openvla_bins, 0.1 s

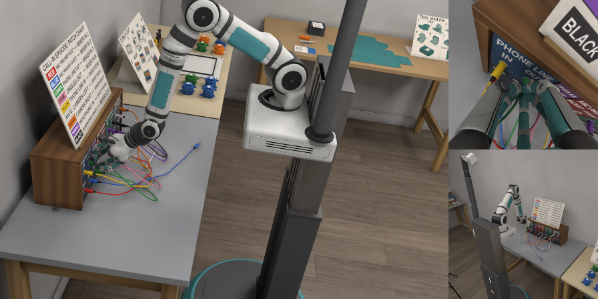R -433 42 1702, -80 46 38, 26 -30 92, 6, tips 0 -10 145, 10 -3 145, 4 8 145, -7 12 147, -12 -6 146. Camera 1169, 13 -83 -55

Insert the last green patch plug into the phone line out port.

128 128 128 128 128 128 0 128 128 128 130 127 129 129 129 128 127 129 129 127 128 129
